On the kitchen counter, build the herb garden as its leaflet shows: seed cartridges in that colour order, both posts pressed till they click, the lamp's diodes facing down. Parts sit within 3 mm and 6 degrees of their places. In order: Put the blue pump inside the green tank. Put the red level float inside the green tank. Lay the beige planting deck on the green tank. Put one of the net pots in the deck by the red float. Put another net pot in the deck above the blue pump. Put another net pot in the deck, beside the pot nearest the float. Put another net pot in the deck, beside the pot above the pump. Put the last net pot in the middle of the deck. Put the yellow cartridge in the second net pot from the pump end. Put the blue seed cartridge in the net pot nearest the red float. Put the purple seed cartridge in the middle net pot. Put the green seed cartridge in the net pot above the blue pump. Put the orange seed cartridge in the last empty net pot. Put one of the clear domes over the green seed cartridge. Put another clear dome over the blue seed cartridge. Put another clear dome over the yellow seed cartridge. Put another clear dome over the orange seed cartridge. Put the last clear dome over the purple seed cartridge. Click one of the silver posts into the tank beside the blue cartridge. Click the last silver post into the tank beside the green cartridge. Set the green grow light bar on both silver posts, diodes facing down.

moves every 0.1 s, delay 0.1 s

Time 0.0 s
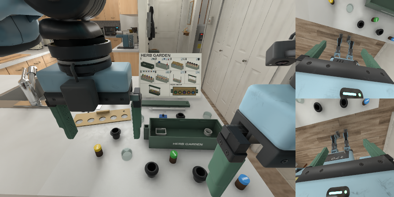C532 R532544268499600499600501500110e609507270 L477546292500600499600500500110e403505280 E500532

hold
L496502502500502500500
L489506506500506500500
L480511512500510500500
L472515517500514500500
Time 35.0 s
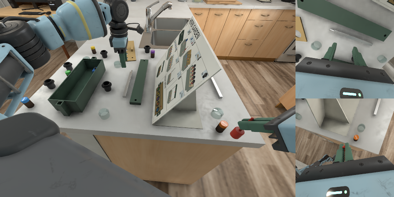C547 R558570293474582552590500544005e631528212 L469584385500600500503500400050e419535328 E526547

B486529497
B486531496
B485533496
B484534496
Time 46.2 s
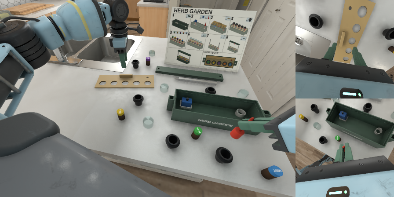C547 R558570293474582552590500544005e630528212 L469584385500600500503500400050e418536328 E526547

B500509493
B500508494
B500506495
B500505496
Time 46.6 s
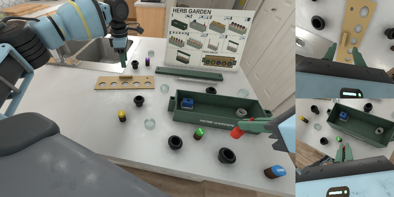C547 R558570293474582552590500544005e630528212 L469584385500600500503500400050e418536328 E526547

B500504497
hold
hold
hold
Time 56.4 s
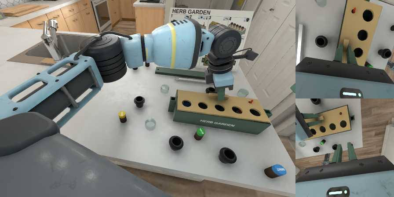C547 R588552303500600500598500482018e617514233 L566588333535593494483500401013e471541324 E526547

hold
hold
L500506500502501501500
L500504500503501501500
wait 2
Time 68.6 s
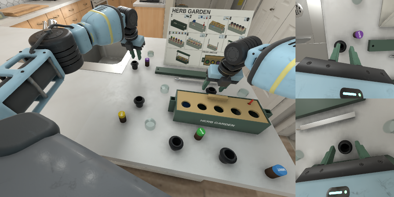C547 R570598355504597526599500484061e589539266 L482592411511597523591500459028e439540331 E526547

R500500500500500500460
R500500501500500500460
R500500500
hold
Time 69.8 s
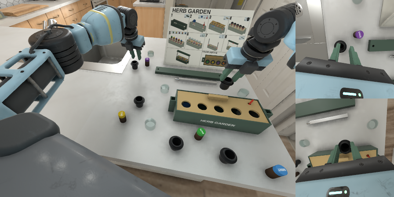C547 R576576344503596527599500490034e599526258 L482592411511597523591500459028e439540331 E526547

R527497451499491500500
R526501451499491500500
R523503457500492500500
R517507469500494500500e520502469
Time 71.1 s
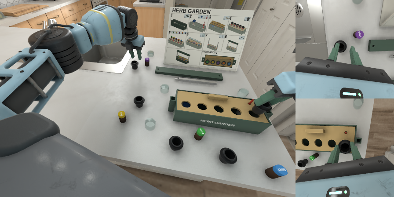C547 R591578316498597526600500507034e623526230 L481591411510597523591501459041e439540331 E526547

R500509500 L494505502
R500511500 L494507501
R500513500 L495509501
R500513500 L497509501
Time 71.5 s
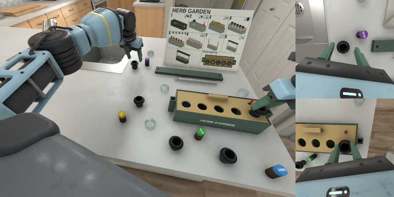C547 R591583316497597526600501507034e623529230 L479594412510597523591501459062e438541331 E526547

R500512500 L499509501
R500510500 L500507500
R500506500 L500505500
L500503500
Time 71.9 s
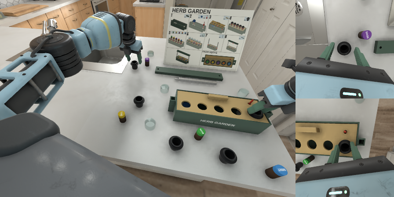C547 R591587316497597526600501507034e624531230 L478597412510597523591501459062e437543331 E526547

R500501500
hold
hold
hold
R500501500500500500512 L500500500501500500460
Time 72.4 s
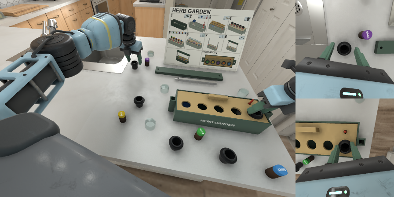C547 R591588316497597526600501507034e624532230 L478598412510597523591501459062e438543331 E526547

L500500500501500500460
L500500500500500500460
L500499500500500499460
hold
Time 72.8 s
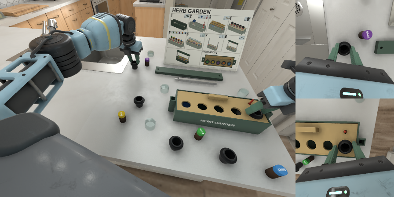C547 R591588316497597526600501507046e624532230 L478598412510597524591501459035e437543331 E526547

hold
R500497500 L501495498
R500492500 L504486494e496489501
R500484500 L511478484
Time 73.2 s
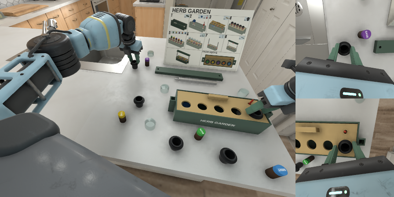C547 R591587316497597526600501507046e624532230 L479596411511596524591500459034e436543331 E526547

R500477500 L520477470
R500482500 L527482459
R500496500 L530487455499501500500
R500504500 L531490454e494490499
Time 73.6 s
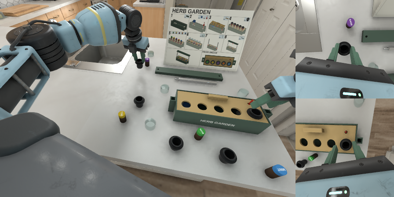C547 R591580316497597526600501507046e623529230 L488588398511596525591501459034e429538330 E526547

L531491454e498490499
L531491454e504492500
R500500500 L532491454499501500500e509491500
L532491454
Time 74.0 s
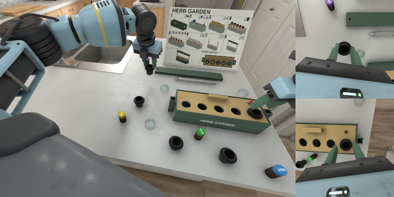C547 R591581316497597526600501507046e623529230 L502584378511596524591500458034e427534330 E526547

L531491454
L531491454
L530491454
L530492454499501500500e524488498
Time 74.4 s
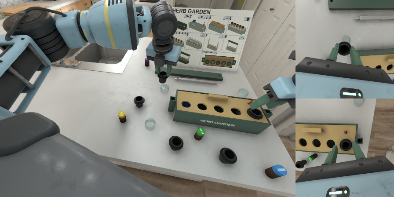C547 R591581316497597526600501507046e623529230 L516580358511596524591500458034e433530330 E526547

L531491455e527487497
Re500497499 L531491455
L531494454
L527495460500501500500
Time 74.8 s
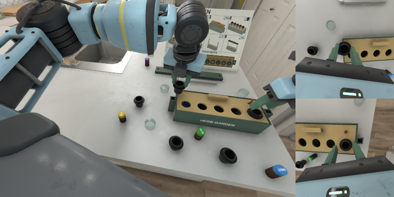C547 R591581316497597526600501507046e623529230 L529576338511597524590500457034e444526329 E526547

L519503471
L511505484
L504503494
hold
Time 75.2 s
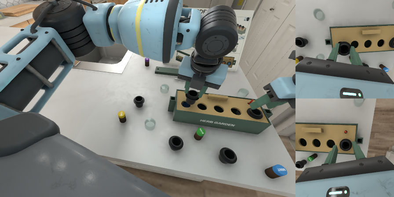C547 R591581316497597526600501507046e623528230 L537576327511597524590500456034e454525327 E526547

L500500500
hold
hold
L498502501
L496504502501500500500
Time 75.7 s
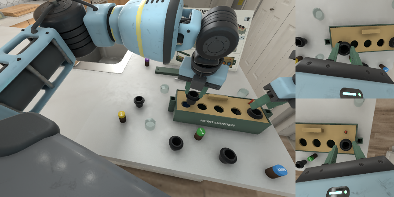C547 R591581316497597526600501507046e623528230 L537577327511597523590500456034e455525327 E526547

L495505502
L495504502501500500500
L496504502
L496505501501500500500
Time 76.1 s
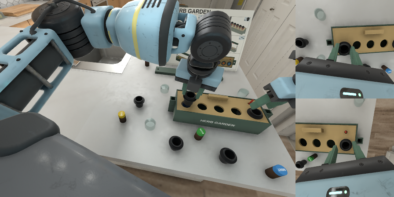C547 R591581316497597526600501507046e623528230 L534578328511596525590501456034e453526327 E526547

L497506501
L499508501
L500511500
L500512500
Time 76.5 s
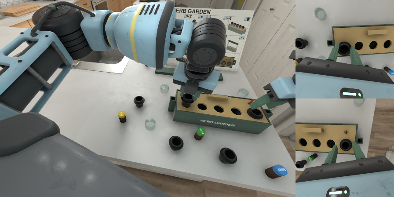C547 R591581316497597526600501507046e623528230 L534582328511596526590501456034e452527328 E526547

L500513500
L500513500
L500510500
L501506500
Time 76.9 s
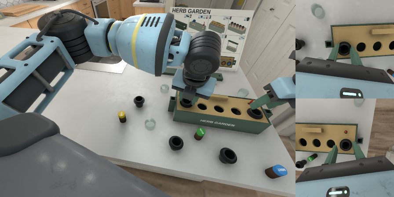C547 R591581316497597526600501507046e623528230 L533587328511596526590501456034e452530328 E526547

hold
hold
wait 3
R500500500500500500516 L500501500500500500512
hold
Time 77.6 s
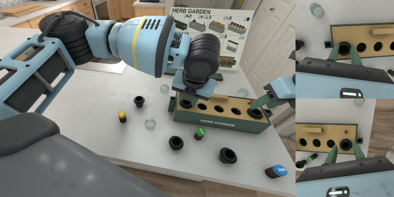C547 R591581316497597526600501507046e623528230 L534588328511596526590501456034e452531328 E526547

hold
hold
R495500498 L500495500e500494499
R487501496499500500500 L500487500e501490498
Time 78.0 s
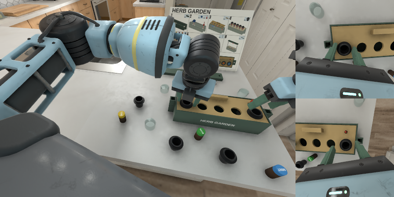C547 R590581316497597526600501507062e623528230 L534588328511596526590501456046e452531328 E526547

R475503492497499500500 L489484502498500501500e491491500
R463504488495499499500 L470487507495499502500e473495503
R454504486495499499500 L455492512493499503500e460498504
R451504485495499500500 L449497514492499503500
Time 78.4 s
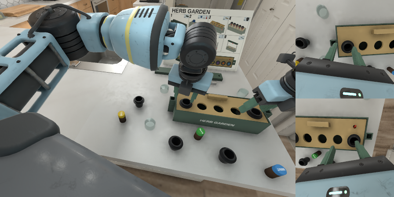C547 R580582313498598522600501507062e621527233 L528583330509597522590501457046e446528329 E526547

R452506484494500500500 L447502514491499504500
R453504484495500500500 L448502514491499504500
R453504484495499500500 L449507513492499504500
R453504484494499500500e478493524 L450513513492499504500e459508493
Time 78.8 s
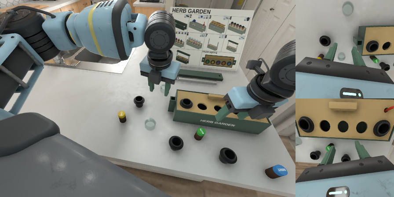C547 R559584306498599515600500508062e615525242 L505582335504599510591500458046e426530329 E526547

R452505484494499500500 L460518510493499503500
R452505484495499499500 L478521506496499502500
R453506484495499500500 L492518502
R454507484495499500500 L499508501
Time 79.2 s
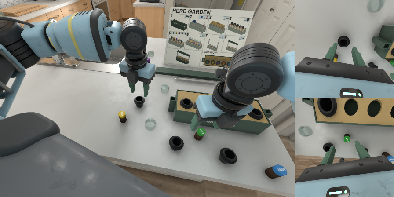C547 R539586299500600507600500509062e604523253 L489590339500600500591500459046e413535327 E526547

R462510487495499500500 L500501500
R474512491e480503514
R486511494498500500500
hold
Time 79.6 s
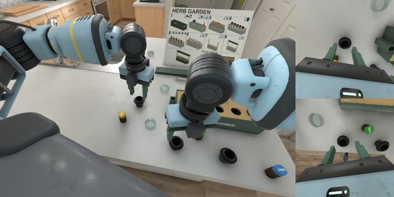C547 R522590293500600501599500510062e593524261 L488592340500600500591500459046e412536327 E526547

hold
hold
hold
hold
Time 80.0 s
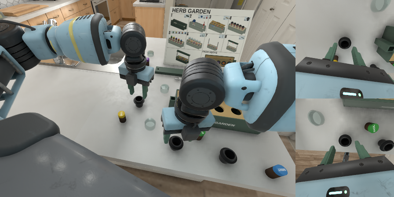C547 R521591292500600500599500510062e592524262 L488592339500600500591500459046e412535327 E526547

R501507502
R502513503501500501500
R502516502
R501514500
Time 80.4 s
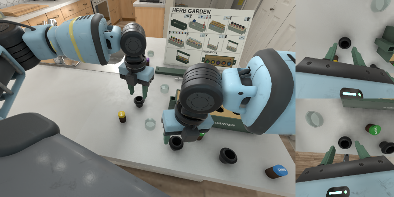C547 R521595293499600501599501510062e592526262 L488592339500600500591500459046e412535327 E526547

R500509499
R500503500
hold
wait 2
R500500500500500500460
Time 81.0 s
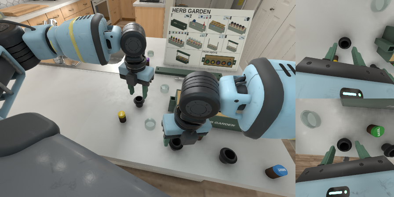C547 R521598293499600501599501510062e593528263 L488592339500600500591500459046e412535327 E526547

R500500500500500500460
R500500500500500500460
R500500500500500500460
R500500500500500500465
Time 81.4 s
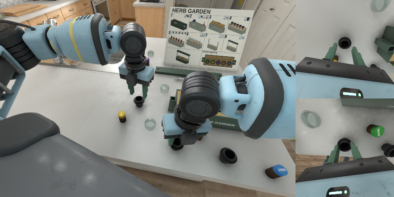C547 R521598293499600501599501510034e593528263 L488592339500600500591500459046e412536327 E526547

hold
R500493500
R501482500
R507471503
R518462508e511479487
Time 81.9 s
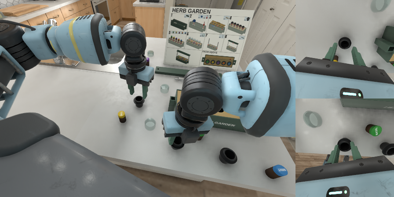C547 R522594293499600501599501510034e593526262 L488592339500600500591500459046e412535327 E526547

R530462513500501500500
R541473518
R548485521
R550490523500501499500
